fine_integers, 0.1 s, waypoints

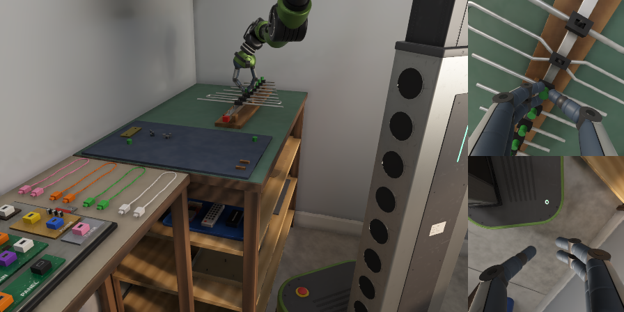R 103 -221 554, 12 0 -99, 99 0 12, 30, tips 0 -24 146, 12 23 147, -12 23 147. L 684 141 888, 0 -6 -100, 32 94 -6, 5, tips 0 11 145, 12 -10 146, -12 -11 146. Base. Camera -659 724 1260, 84 -33 -42, -37 -93 0
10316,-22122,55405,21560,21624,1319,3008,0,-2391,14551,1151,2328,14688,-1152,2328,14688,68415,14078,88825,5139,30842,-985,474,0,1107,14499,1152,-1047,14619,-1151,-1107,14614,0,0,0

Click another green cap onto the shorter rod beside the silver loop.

10352,-22138,55392,21540,21602,1333,2995,0,-2440,14617,1151,2323,14693,-1151,2323,14693,68461,14063,88047,5138,30846,-1033,0,0,408,14298,1151,-440,14390,-1151,-345,14329,24,-31,-1
